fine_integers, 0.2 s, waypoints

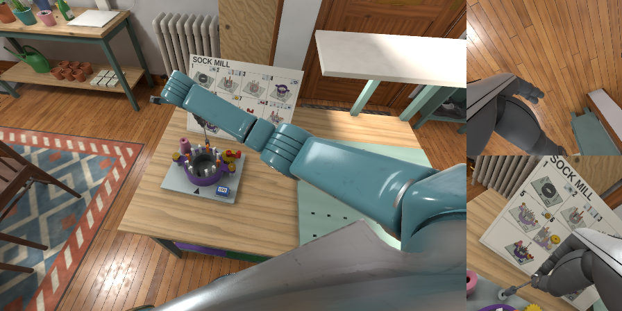R 607 -107 947, -1 2 -100, 74 -67 -2, 0, tips 15 40 124, 17 50 125, 6 44 68. L -259 381 640, -95 20 -25, -27 -9 96, 96, tips 15 12 123, 21 -106 124, 4 -106 125. Base. Head -21 54. Camera 113 -26 1428, 55 -21 -81, -36 -93 0
60687,-10695,94704,-28529,-12666,28,0,1494,3954,12447,1685,4977,12514,643,4370,6777,-25852,38103,64024,13968,-14922,-13068,9600,1521,1198,12310,2118,-10567,12424,410,-10621,12529,0,0,0,-3641,9422

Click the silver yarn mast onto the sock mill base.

60688,-10695,94404,-28532,-12666,17,0,1584,4504,12288,1719,4670,12414,640,4371,6766,-25854,38108,64024,13969,-14922,-13069,9600,1521,1198,12310,2118,-10567,12424,410,-10621,12529,-2,-2,-1,-3636,9421
